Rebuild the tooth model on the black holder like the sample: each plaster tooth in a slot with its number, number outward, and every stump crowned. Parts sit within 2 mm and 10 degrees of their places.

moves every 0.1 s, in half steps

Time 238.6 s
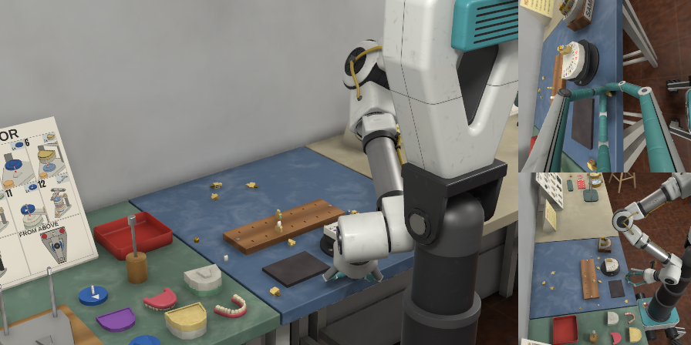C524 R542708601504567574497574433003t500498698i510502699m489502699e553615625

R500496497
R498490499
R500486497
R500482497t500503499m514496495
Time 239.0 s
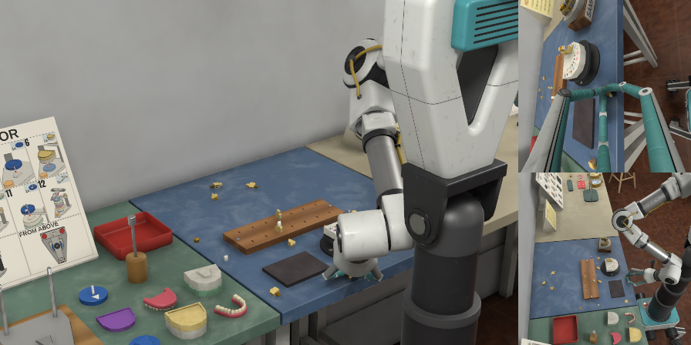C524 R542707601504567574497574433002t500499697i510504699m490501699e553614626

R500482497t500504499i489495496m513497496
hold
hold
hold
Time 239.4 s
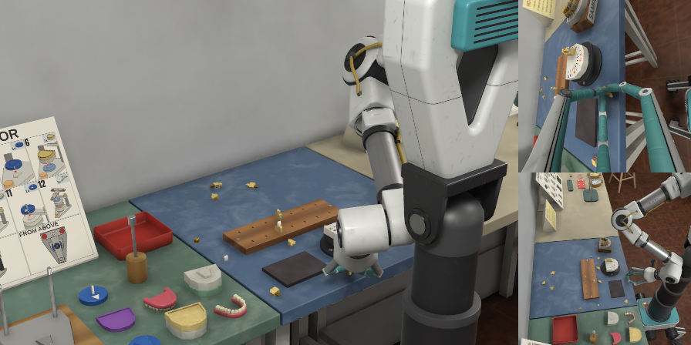C524 R542705601504567574497574433001t500500697i510505699m490501699e553614626

R500496497
hold
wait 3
R499478502498500503500
R496458509491500506500
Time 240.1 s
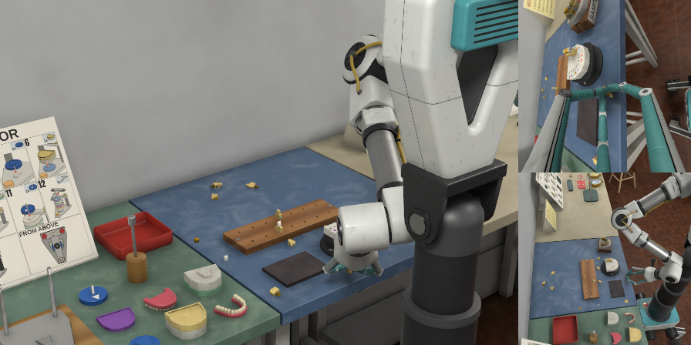C524 R542704601503568573496573432001t500500697i510505699m490501699e553613627

R486438532474504515500
R478430556454508525500
R469436579437512535500
R463448590427514538500
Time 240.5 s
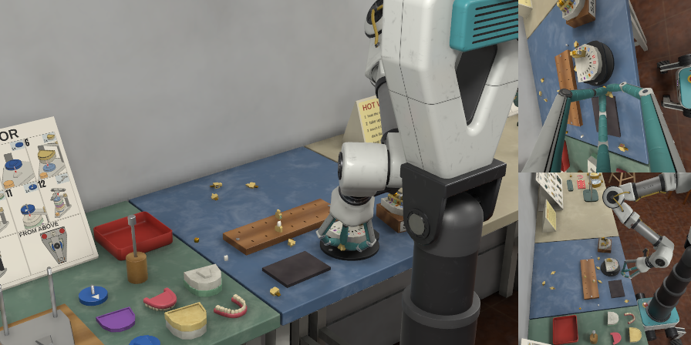C524 R538695609496584554483552416001t500500697i510505699m490501699e565597644

R457460598419516539500
R454470603414518538500
R451478606414518538500e760430539
R452484604418518533500e717464510
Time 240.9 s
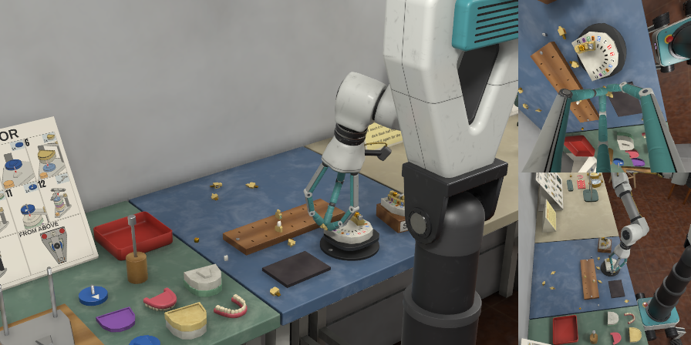C524 R531692623480597511468504405001t500500697i509505699m491500699e605577660

R456490599422516531500e648476496
R457494591429516525500e586480495
R460498580439514522500e544498495
R463502570444514518500e522528494
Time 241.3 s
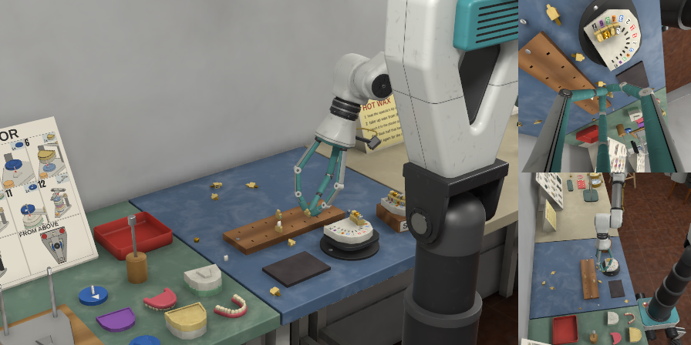C524 R524692636467591476462463415000t500500697i509505699m491500699e624574659

R468514566444512515500e511570488
R469530564439512515500e486600485
R470544557438510513500e465626477
R474550538449506512500e459622472
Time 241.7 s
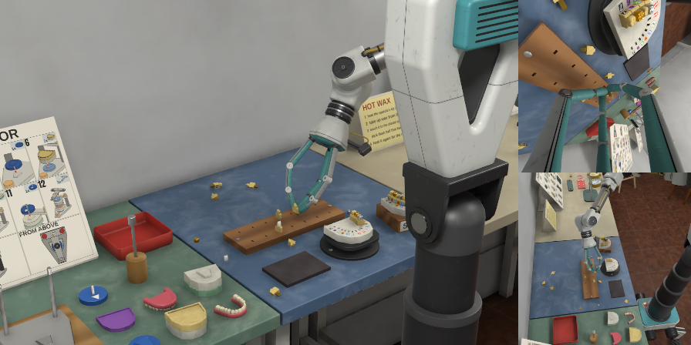C524 R518696647458576450461435434001t500500697i509505699m491500699e622588657

R484548518467504508500e461594476
R495534504484502505500
hold
hold
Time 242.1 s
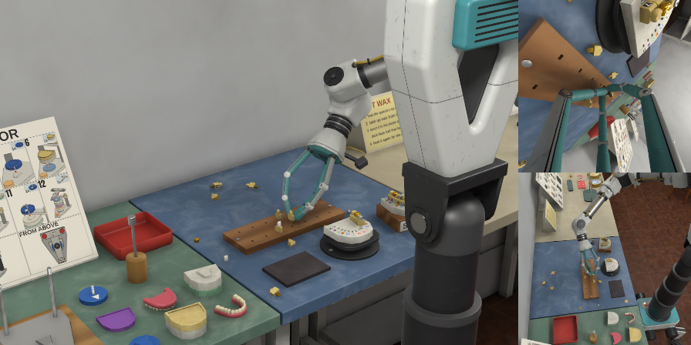C524 R517701647455569443463427442001t500500697i509506699m491500699e618599654

hold
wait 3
R498498499
R498500499502500501500
R498504499
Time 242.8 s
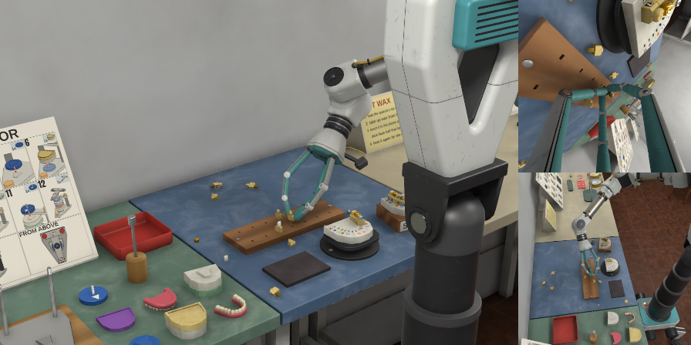C524 R517702648455569443463427442001t500500697i510506699m491500699e618600654

R500508497
R500508497
R500506497
R500504497
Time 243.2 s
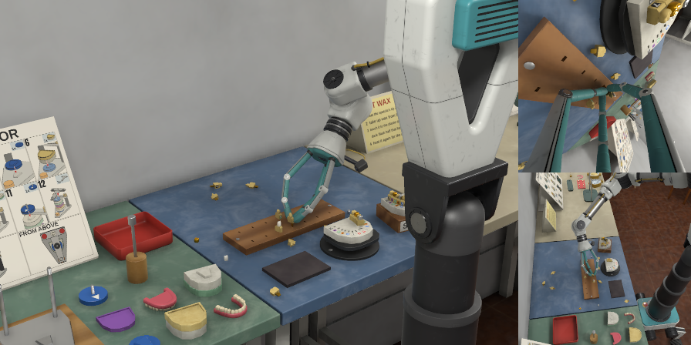C524 R517703648454569443463428442001t500500697i510506699m491500699e617601654

R501502496
hold
hold
hold
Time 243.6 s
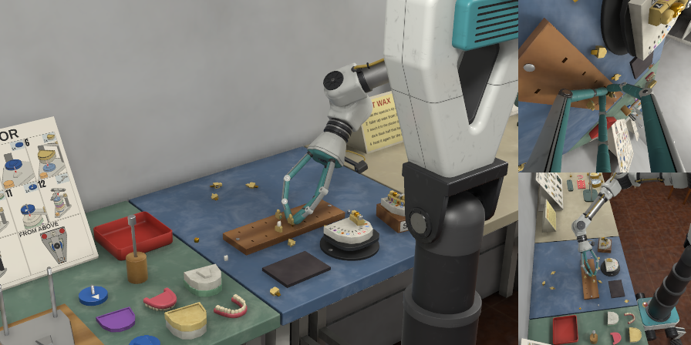C524 R517704648454569443463428442001t500500697i509506699m491500699e617601654

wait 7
R500500497
hold
R501502496
R501502496
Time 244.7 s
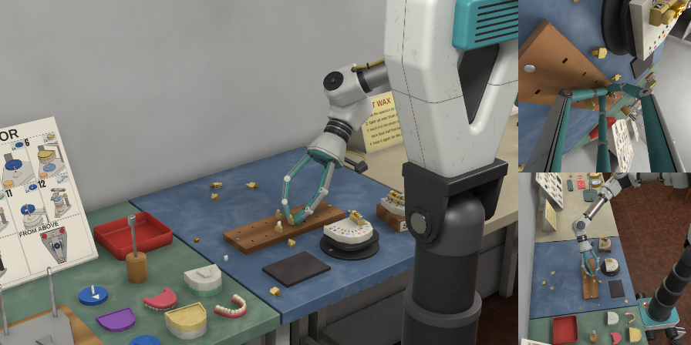C524 R517704648454569443463428442001t500500697i509506699m491500699e617601653

R500504497
R500502497
hold
hold
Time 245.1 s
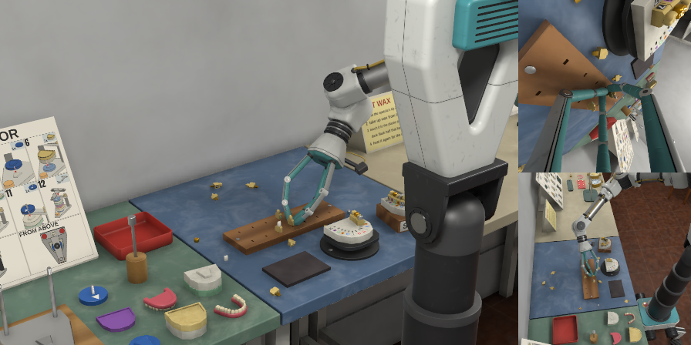C524 R517705648454569443463427442001t500501697i510506699m491500699e617602653

hold
Rt500500499i491494496m510500497
Rt500492501i498498498m503504499
Rt500483502i505502499m495509500
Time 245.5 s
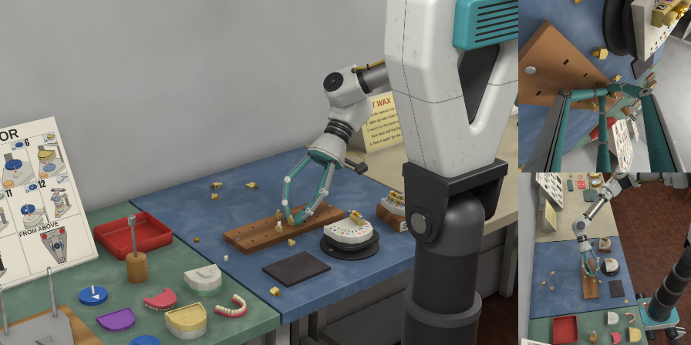C524 R517705648454569443463427442002t500498697i510506699m491500698e617602653

Rt500482502i507504500m491510501
R501500498t500482503i507505501m491508502
Rt500482504i503503501m496503501
Rt500481504i501501500m499500500
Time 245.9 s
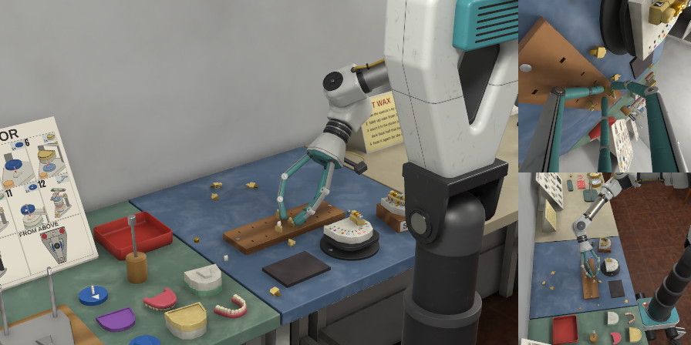C524 R516704647454569443463427442021t500491696i517510700m482511700e617601653

Rt500479505
R504506501502502497500t500477505
R503504500505502494500t500476505
R503502500512506487500t500474506
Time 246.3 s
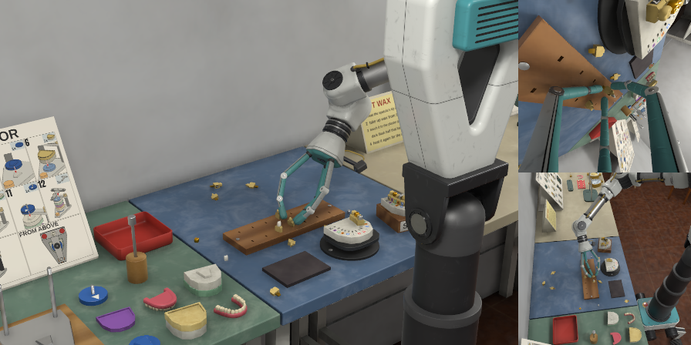C524 R516703647455570445461429441022t500488697i517510699m483510699e617601654

R502500497520510480500t500473506
R502498494527514470500t500473506e497438520
R501496488532518464500t500472506
R498496486535520459500
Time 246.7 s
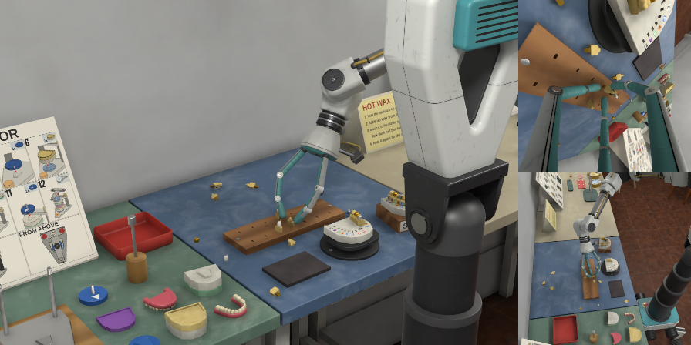C524 R516703647464584459446445436026t500482699i518510699m483510699e616592657

R498498483538522459500
R498500483539522457500t500478504e430436513
R498502483539522457500
R495506484539522457500
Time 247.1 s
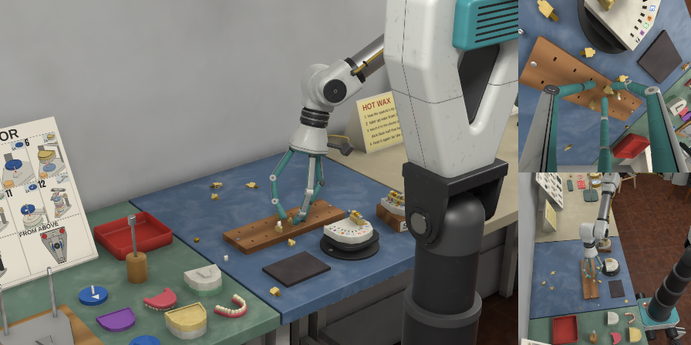C524 R516702646482597482429474435033t500472701i518510699m482510699e607580660

R495508484539524457500t500488502
R495508486533520465500t500493501
Rt500497501
R500502497510506490500t500503500
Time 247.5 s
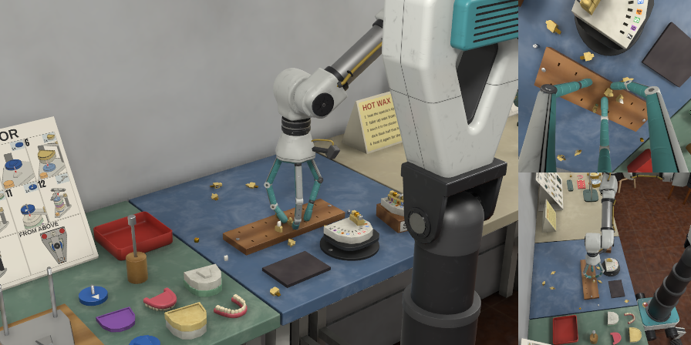C524 R516704646499600499420499440037t500466702i518510699m482510699e592578658

Rt500506499
Rt500508499
Rt500509498
Rt500508498
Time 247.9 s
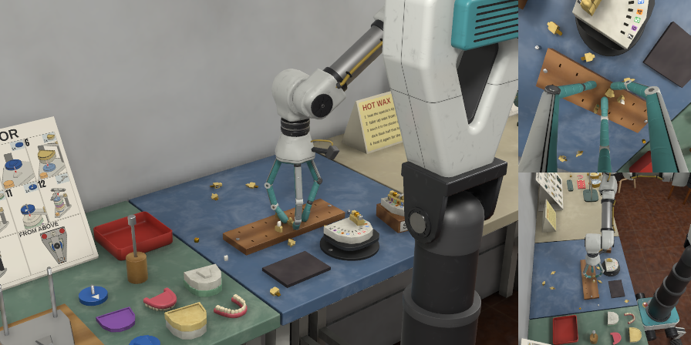C524 R517704646500600499420500440030t500476700i518510699m482510699e591578658

Rt500505499
hold
Rt500501500
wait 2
R500492497
R500488497t500503500i498499500m502499500
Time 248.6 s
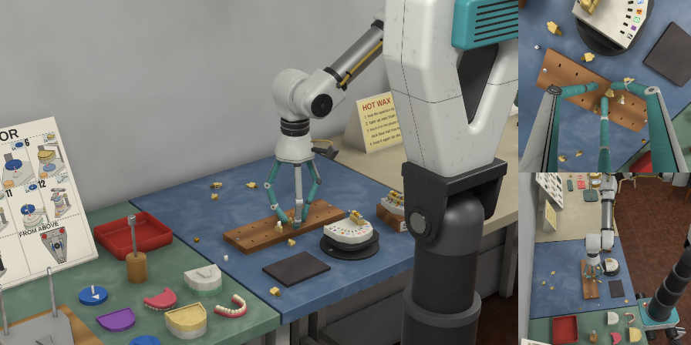C524 R517704646500600499420500440028t500480700i518510699m482510699e591578658

Rt500505500i496498500m504498500
Rt500505500i496498500m504498500
Rt500505500i496498500m504498500
Rt500505500i496498500m504498500
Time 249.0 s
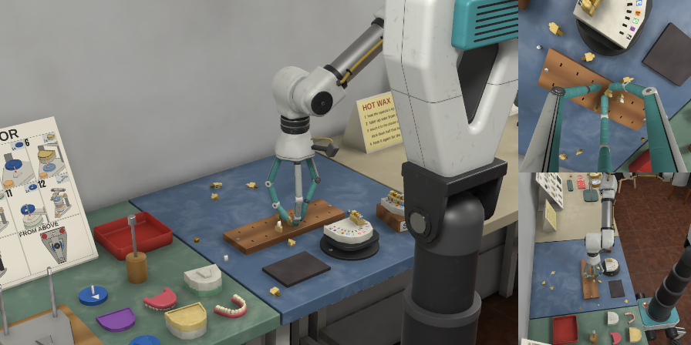C524 R517703646500600499420500440017t500486700i513508699m487507699e591578658

Rt500505500i496497500m504498500
Rt500505500i501500500m500501500
Rt500505500
Rt500505500
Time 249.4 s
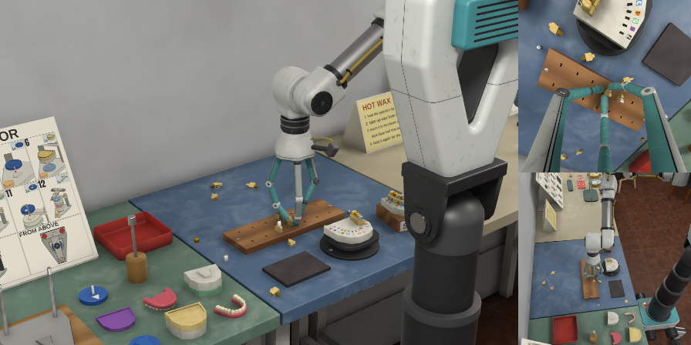C524 R517703646500600499420500440012t500493700i514507700m487507700e591578658

Rt500501499i497499499m503498499
Rt500503498i492496498m507496498
Rm507496498
hold
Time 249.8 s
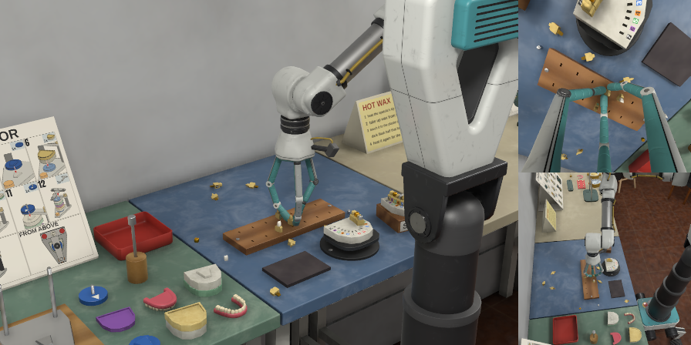C524 R517703646500600499420500440007t500497698i512505699m488505699e591578658

hold
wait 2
R500500497
R500502497
R500504497
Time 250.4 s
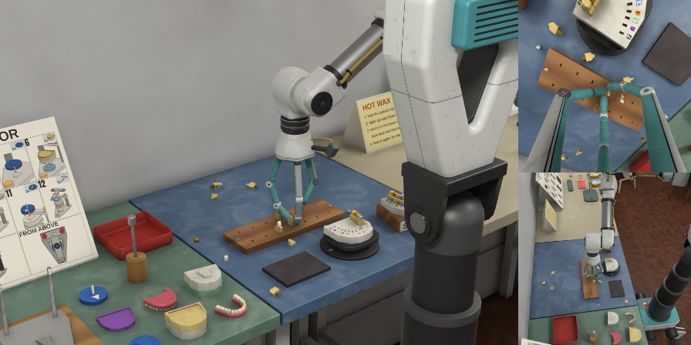C524 R516703646500600499420499440006t500497698i512505699m488505699e591578658

R500504497
hold
R500502497
hold
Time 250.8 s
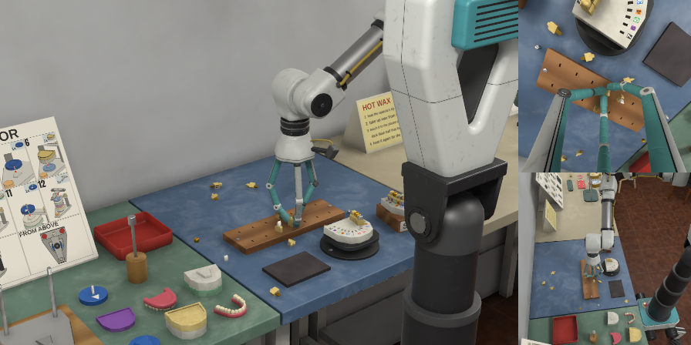C524 R516704646500600499420500440006t500497698i512505699m488505699e591578658

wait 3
Ri497500499m503499499
Ri500500501m500500501
Rt500499500i501501500m499501500
Rt500498500i501501500m499501500
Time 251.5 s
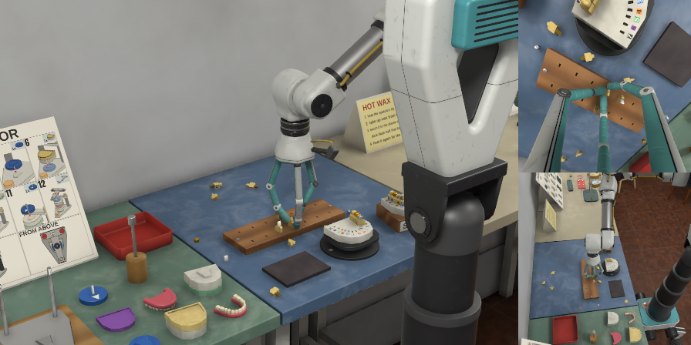C524 R517704646500600499420500440008t500497698i513505700m487505700e591579658

Rt500497500i502501499m498501499
Rt500497500i502502500m498502500
Rt500487501i506505500m494505500
Rt500487501i504504500m496504500
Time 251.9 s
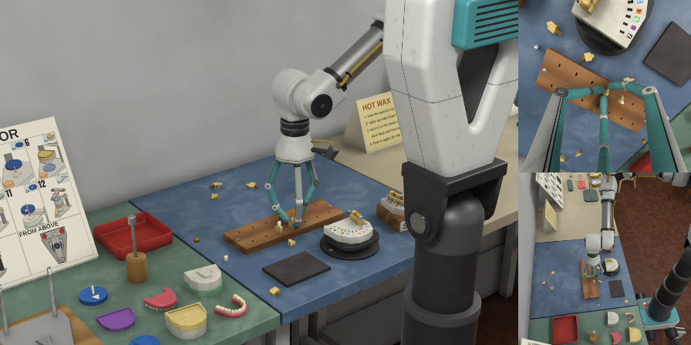C524 R516704646500600499420500440018t500490698i516508699m484508700e591579658

Rt500491501i501502500m499502500
hold
hold
Rt500499500
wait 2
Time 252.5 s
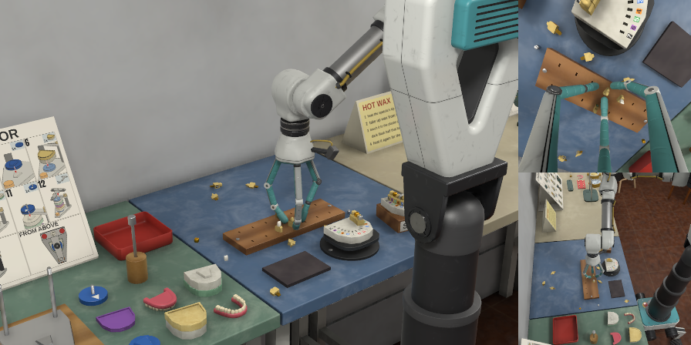C524 R516704646500600499420500440027t500480699i518510699m482509699e591579658

R500488497
R500476497
R500462497e506472505
R501456496
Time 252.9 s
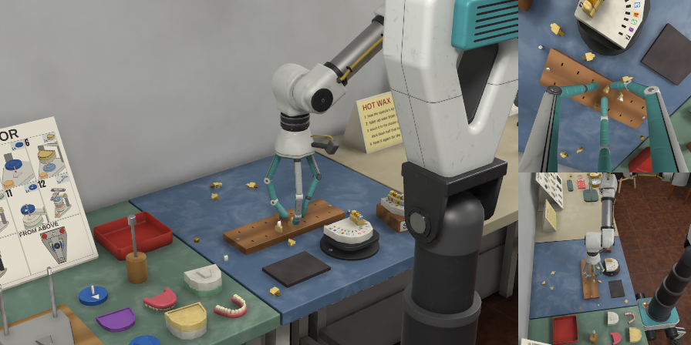C524 R516700646500600499420499440027t500480699i518510699m482509699e592577659

hold
R500486497
hold
hold
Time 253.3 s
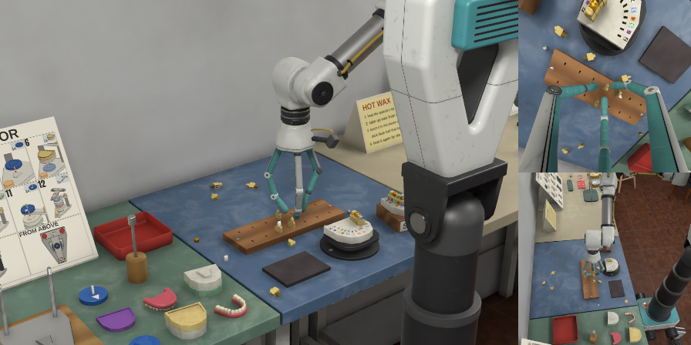C524 R517698646500600499420500440027t500480699i518510699m482509699e592574659

hold
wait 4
R500510497
R500522497
R500530497
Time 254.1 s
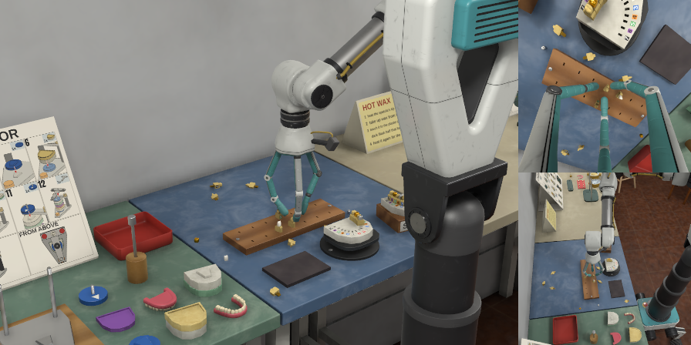C524 R517699646500600499420500440027t500480699i518510699m482509699e592575659

R500528497
R500522497
R500514497
hold
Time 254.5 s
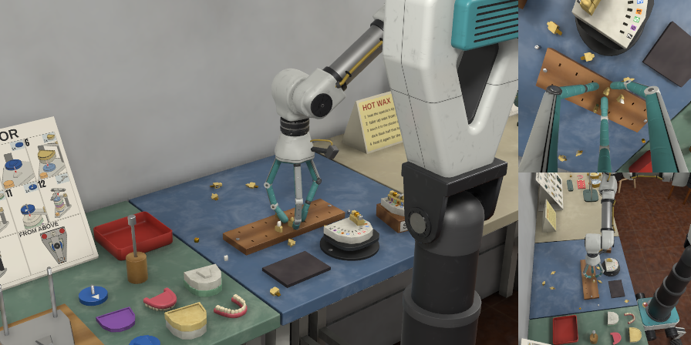C524 R516704646500600499420500440027t500480699i518510699m482509699e591578658

R500502497
hold
Rt500502500i498499500m503499500
Rt500504500i496498500m505498500
Rt500504500i496498500
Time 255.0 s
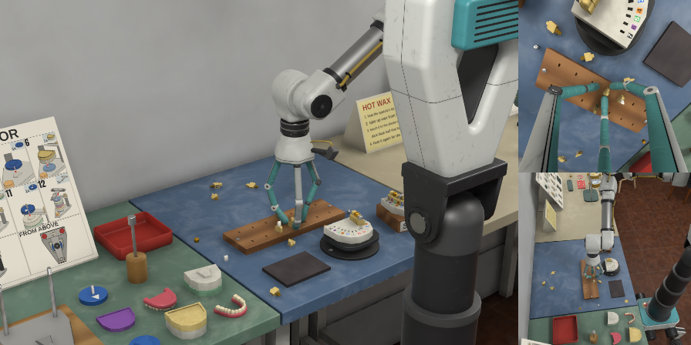C524 R516704646500600499420500440022t500482699i516509699m485508699e591579658

Rt500504500i496498500m504498500
Rt500504500i496498500m504498500
Rt500504500i499500500m501500500
Rt500504501i500501500
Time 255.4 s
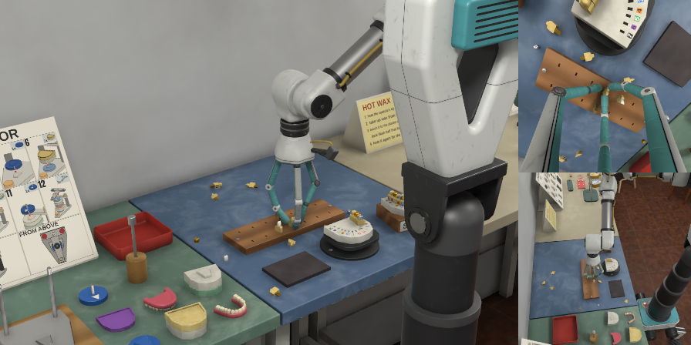C524 R516704646500600499420499440015t500488699i513507700m488507700e591579658

Rt500504501
Rt500505500
Rt500506500
Rt500503498i495497498m505497498
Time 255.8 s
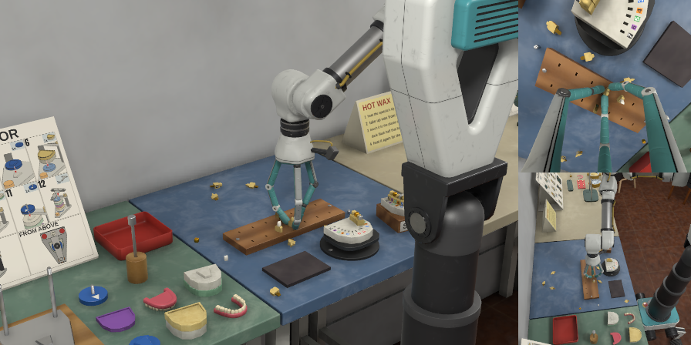C524 R516704646500600499420500440011t500495700i514508700m487507700e591579658

Rt500505497i490494496m510494496
Rt500506497i489494496m511493496
Rm510495497
hold
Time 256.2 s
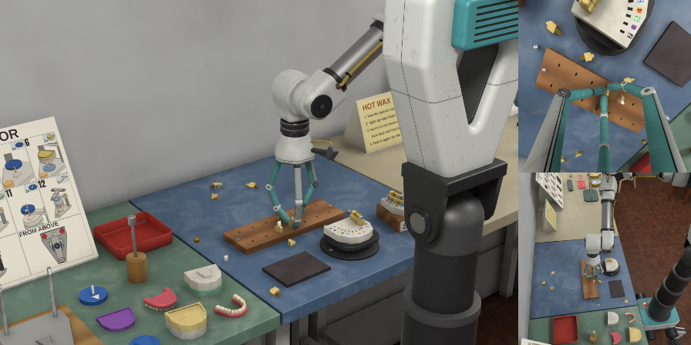C524 R516704646500600499420500440005t500498698i512505699m489504699e591579658

Rt500503499i489497497m511498497
hold
Rm512498496
hold
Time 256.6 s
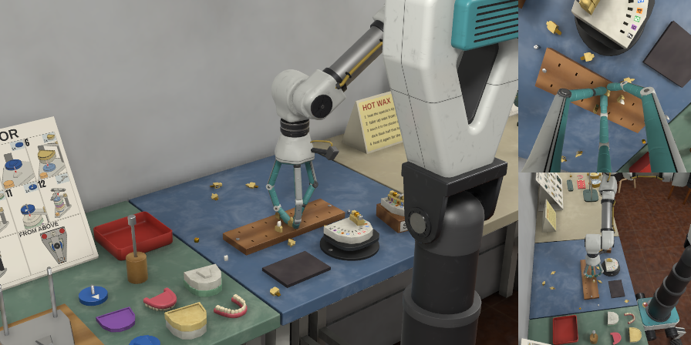C524 R516704646500600499420500440005t500498698i512505699m489505699e591579658

R500496497
R500492497t500502499i489497496
R500486497
R500478497i488497496
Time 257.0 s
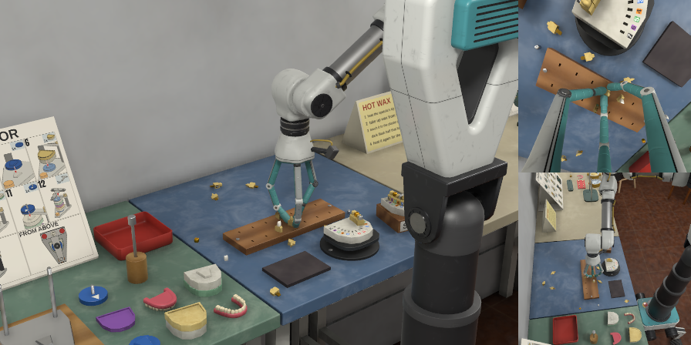C524 R516704646500600499420500440005t500498698i512505699m489505699e591578658

R502466497501502498500
R504452495501508498500
R512438491503526500500e524466508
R525428484502552501500e540464510
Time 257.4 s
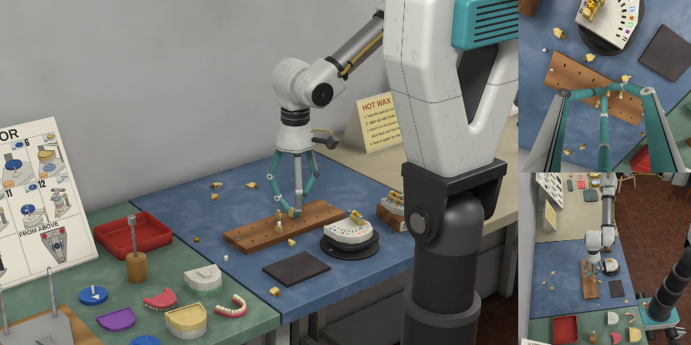C524 R517697646500600500417500444005t500498698i512505699m489505699e593574659

R540432477502578501500t500501500e554466511
R550440470502596501500
R557454467503604500500i488498496m512498496
R560464467503608500500
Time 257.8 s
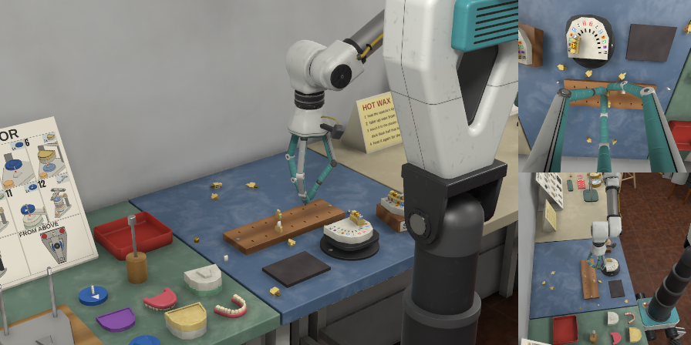C524 R524687642500600501401500490006t500497698i512505699m489505699e603570661

R561474465502610501500
R561478465503610502500e570514500
R562480464503610502500e567514497
R562482464503610502500m513498496e564516495
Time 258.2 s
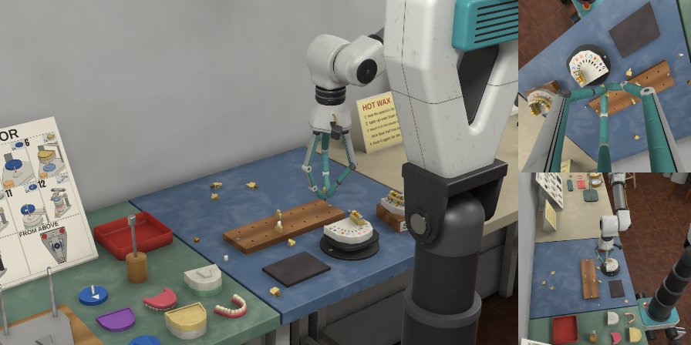C524 R534683637500600503413498550006t500497698i512505699m489505699e613572660

R560486463502610504500t500501500e568520493
R558492466502610504500
R557504467502608504500
R553520469504604505500
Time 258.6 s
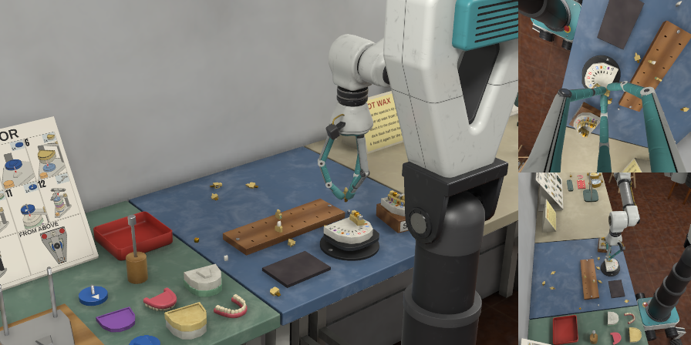C524 R544682631500600504459496591006t500497698i512505699m489505699e624576659

R544536475503586502500
R529550482503560502500
R516546489502534501500e513530492
R506532492502516501500t500500499
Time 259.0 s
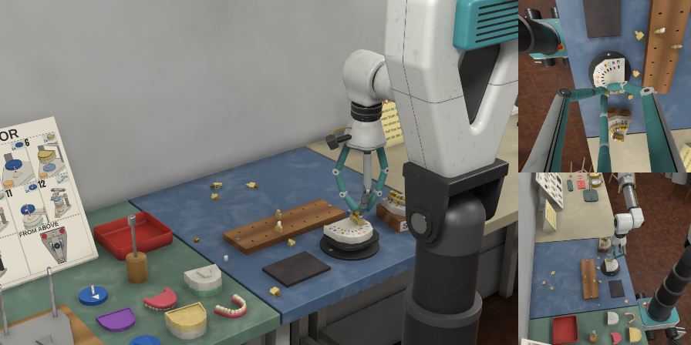C524 R550689628500600506498494600006t500497698i512505699m489505699e628584657

hold
hold
Rt500501501i487498496
hold
